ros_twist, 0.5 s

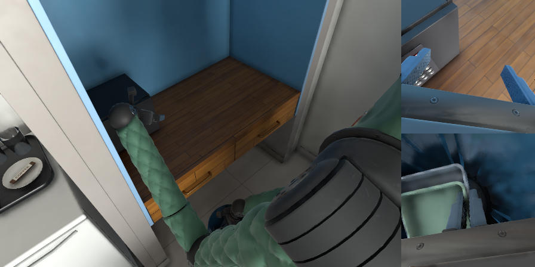R 475 64 178, 20 38 -91, 94 -34 6, 7. L 794 168 874, 50 -57 -65, -80 -59 -10, 110. Camera 69 431 1519, 56 -39 -73, -63 -77 -7

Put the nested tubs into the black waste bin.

right_twist: {linear: {x: 0.002, y: 0.004, z: -0.125}, angular: {x: -0.07, y: -0.08, z: 0.06}}
right_gripper: {position: 0.000}
left_twist: {linear: {x: -0.001, y: 0.000, z: 0.001}, angular: {x: 0.00, y: 0.00, z: 0.00}}
left_gripper: {position: 0.110}
